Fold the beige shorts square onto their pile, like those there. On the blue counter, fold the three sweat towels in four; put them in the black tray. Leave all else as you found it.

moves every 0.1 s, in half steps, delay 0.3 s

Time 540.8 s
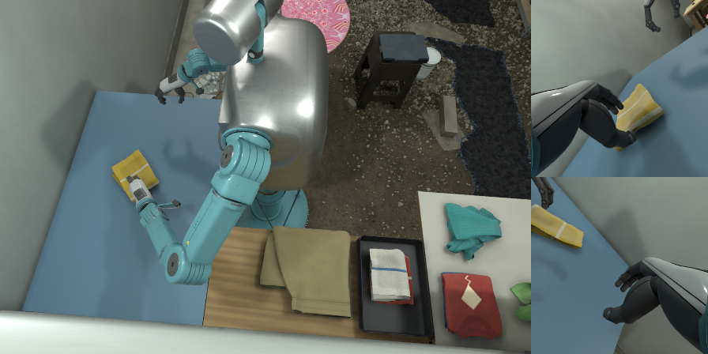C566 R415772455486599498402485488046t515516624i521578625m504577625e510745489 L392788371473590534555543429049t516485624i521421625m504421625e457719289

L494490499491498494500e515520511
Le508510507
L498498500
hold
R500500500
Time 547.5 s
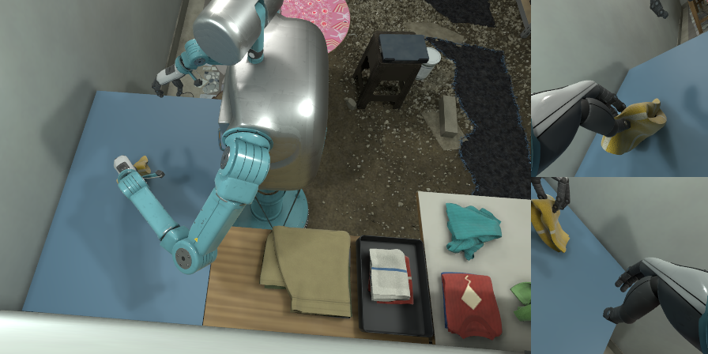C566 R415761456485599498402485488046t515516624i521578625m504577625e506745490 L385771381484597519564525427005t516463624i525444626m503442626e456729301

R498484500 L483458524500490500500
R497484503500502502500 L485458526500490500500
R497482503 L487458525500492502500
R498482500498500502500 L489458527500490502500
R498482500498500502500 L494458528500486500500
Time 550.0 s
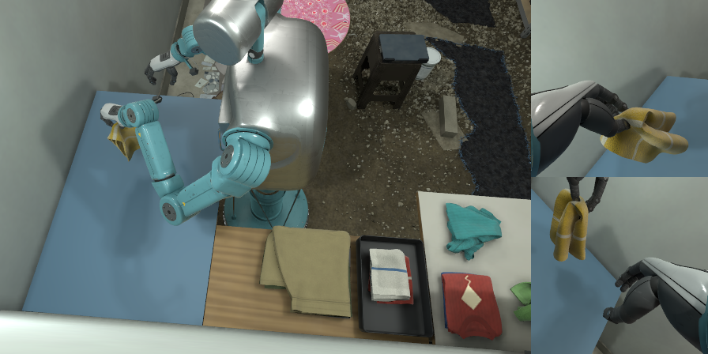C566 R412746457480598499402480492046t515516624i521578625m504577625e498744490 L385737406476597509591525467005t515463624i527445625m505441626e443733334

B498500506
B494501516
B490501528
B487502538
B484502548
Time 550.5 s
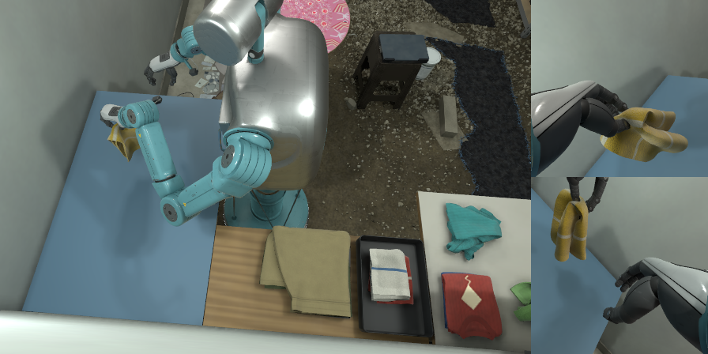C566 R412746455480598498403480490046t515516624i521578625m504577625e497744490 L386737403476597508592525469005t515463624i527446625m505441626e446733333

B481502556
L502500500 B478502563
B477502569
B475502573
B474502576
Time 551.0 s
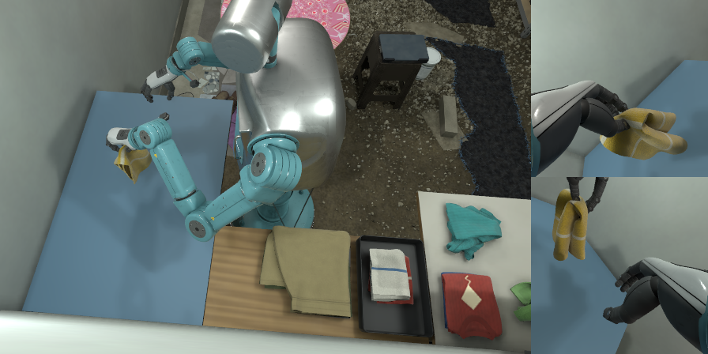C566 R413746434481598494406480471046t515516624i521578625m504577625e489744484 L397737377475597504596525487005t514463624i527446625m505441626e469733320

B474502577
B474502577
B474503575
B476502571
L500500500500500498500 B478502566
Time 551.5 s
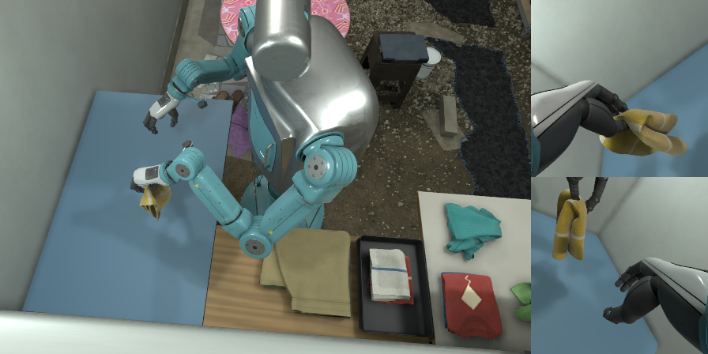C566 R421746403483598489419480445046t515516624i521578625m504577625e479744474 L422737345475597496595526515004t513463624i527447625m505440626e508733311

B480502560
B482502552
B485502543
B489501533
B493501523
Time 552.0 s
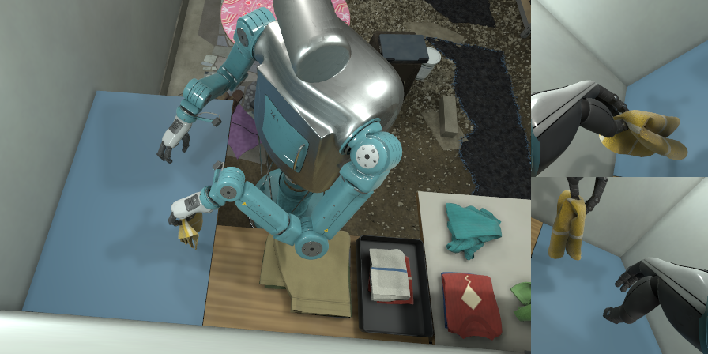C566 R435746380486598485434480427046t515516624i521578625m504577625e474744463 L450737324477597490589525538004t512463624i527447625m505440626e541733312

L498500500 B496501512
B499501505
B499502508
B499503517
B498505527
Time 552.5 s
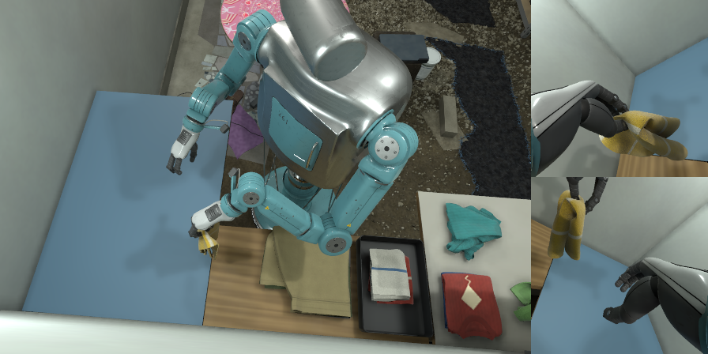C566 R440746373487598484440480422046t515516624i521578625m504577625e473744459 L460737319478597489586525545004t511463624i527447625m505440626e551733313

B497508536
B495510544
Lm499514494 B495511551
B494512558
B494514564
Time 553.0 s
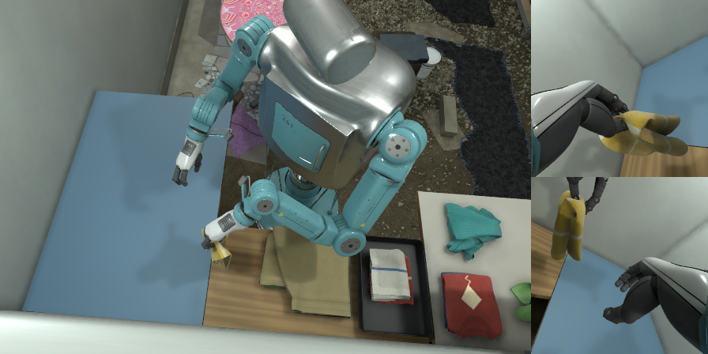C566 R448746360489598483449480416046t515516624i521578625m504577625e471744449 L474737308480597486580525554004t511463624i527448625m505440626e565733313

B493515570
B493516574
B492516577
Lt509470487 B492516578
B492516579
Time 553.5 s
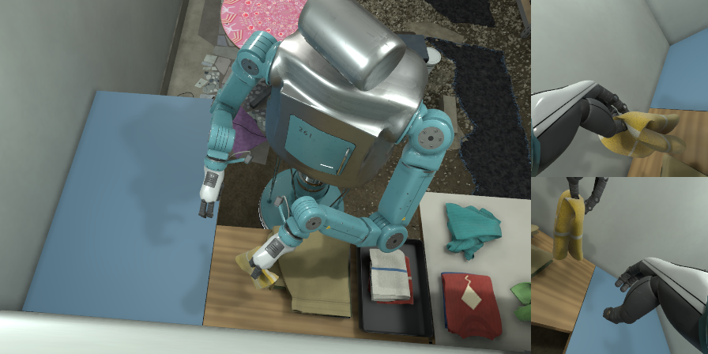C566 R474746331494598481475480405046t515516624i521578625m504577625e471744425 L513737288484597481562525574003t509462624i526448625m503440626e596733317

B492517580
B492517579
B493516576
B493515572
B493514568
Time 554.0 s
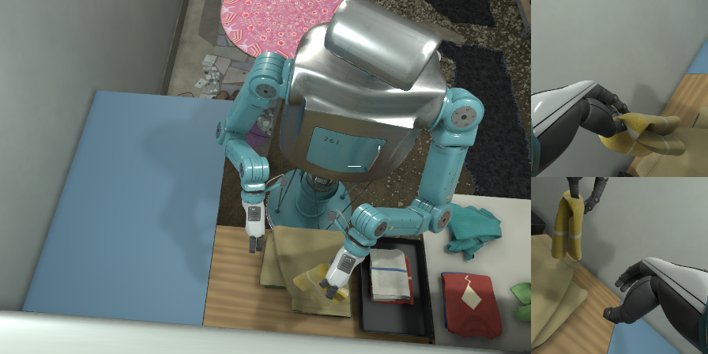C566 R506746310500598480502480402046t515516624i521578625m504577625e478744398 L556737280490597477539525589003t508462624i526449624m503440626e630733333

B494513563
B495512557
B495511550
B496509543
B497507535
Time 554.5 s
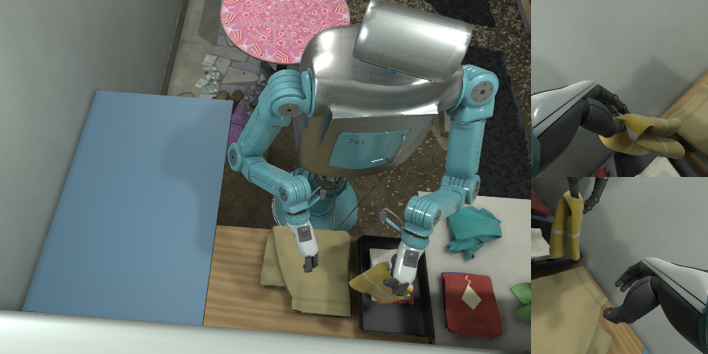C566 R540746300505598480526480406046t515516624i521578625m504577625e491744377 L595737283496597476516525596003t507462624i526449624m503440626e654733353

B498505526
Lt511470487 B499504516
B499502507
hold
hold
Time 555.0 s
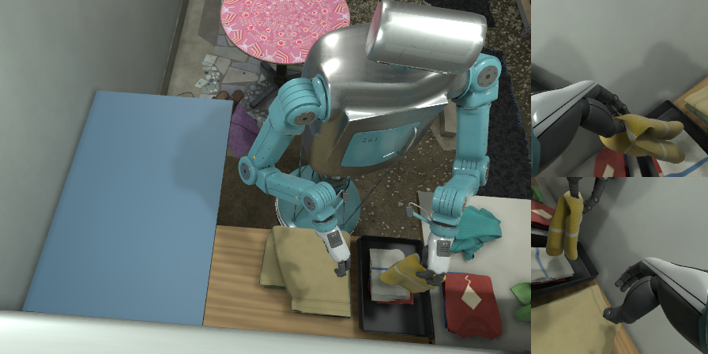C566 R556746298507598481538480410046t515516624i521578625m504577625e498744369 L614737288499597475504525597002t507462624i526450624m503440626e663733365

hold
hold
hold
hold
hold
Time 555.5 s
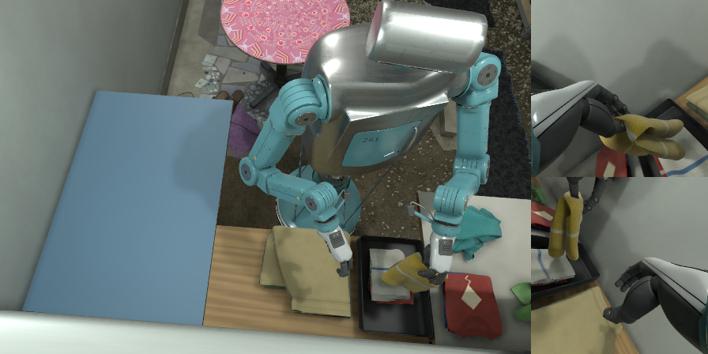C566 R556746298508598481538480410046t515516624i521578625m504577625e498744369 L614737288499597475504525597002t507462624i526450624m503440626e663733365

hold
hold
hold
hold
hold
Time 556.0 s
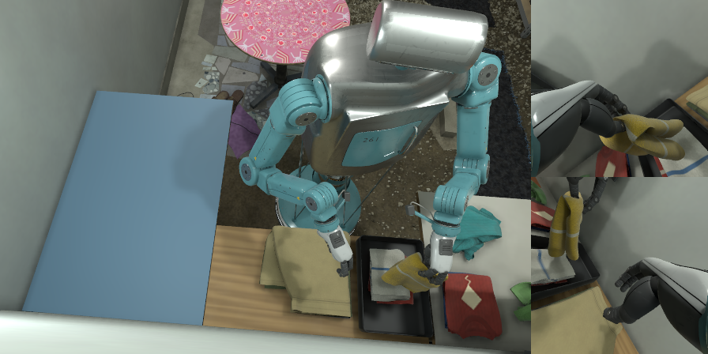C566 R556746298508598481538480410046t515516624i521578625m504577625e498744369 L614737289499597475504525597002t507462624i526450624m503440626e663733365

hold
hold
hold
hold
hold
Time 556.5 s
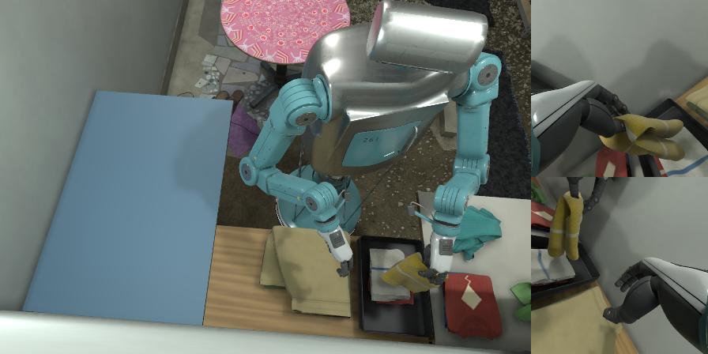C566 R556746298508598481538480410046t515516624i521578625m504577625e498744369 L614737289499597475504525597002t507462624i526450624m503440626e663733365

hold
hold
hold
hold
hold
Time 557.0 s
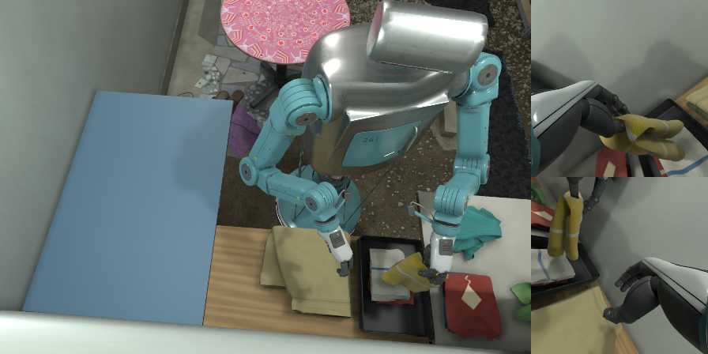C566 R556746298508598481538480410046t515516624i521578625m504577625e498744369 L614737289499597475504525597002t507462624i526450624m503440626e663733365

hold
L499500494500496500500
L497502486500492500500e499490486
L495504478500488500500e499482478
L496504472500484500500e491484477
L496502470498482500500
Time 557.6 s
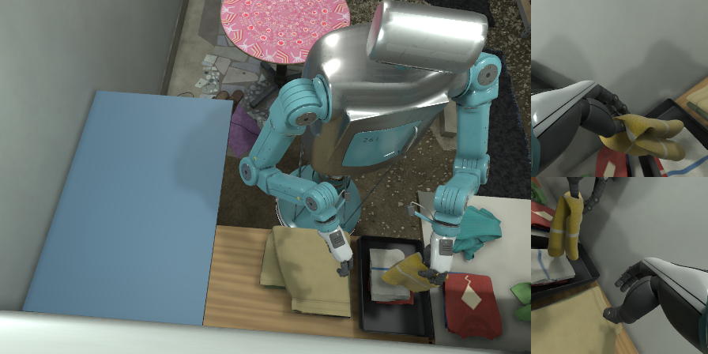C566 R556746298508598481538480410046t515516624i521578625m504577625e498744369 L614737288499597475502525597002t507462624i526450624m503440626e663732364

L493504469498482500500
L495504468500482500500
L495504468500482500500
L496504470500482500500
L494504471498482498500
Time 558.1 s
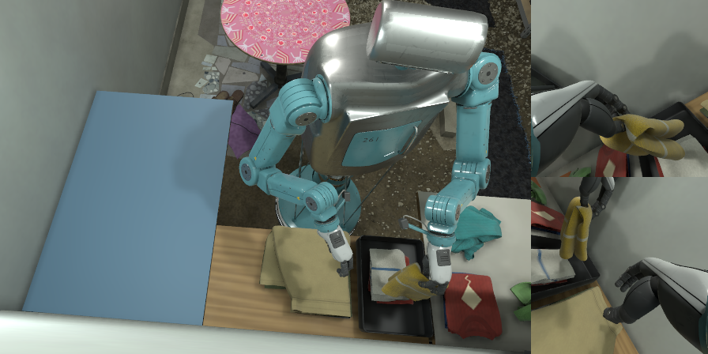C566 R556746298508598481538480410046t515516624i521578625m504577625e498744369 L613738280503597475488525596002t507462623i526450624m503440626e658729359

L493504469498482498500
L496504470498482500500
L497502476500486500500e482482481
L496502482500490500500e492482483
hold
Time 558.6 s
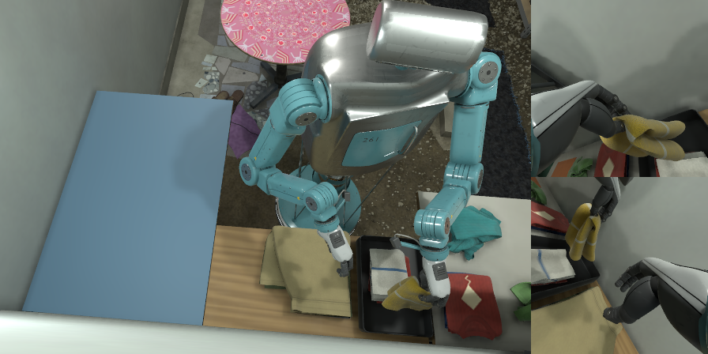C566 R556746298508598481538480410046t515516624i521578625m504577625e498744369 L611739272508597475472526593002t506462623i526450624m503440626e649726354

L500500498
hold
hold
hold
hold
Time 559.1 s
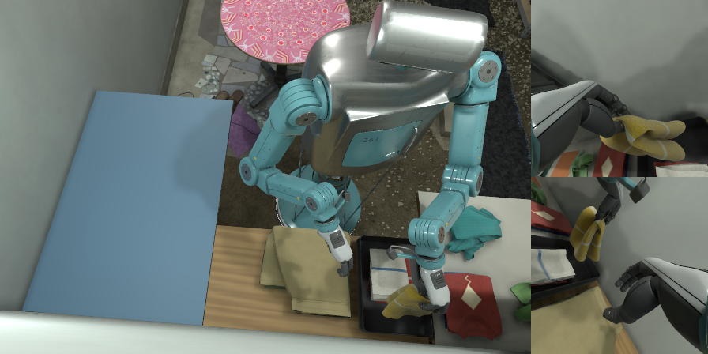C566 R556746298508598481538480410046t515516624i521578625m504577625e498744369 L611739269509597476467526591002t506462623i526450624m503440626e648724352

hold
hold
hold
hold
hold
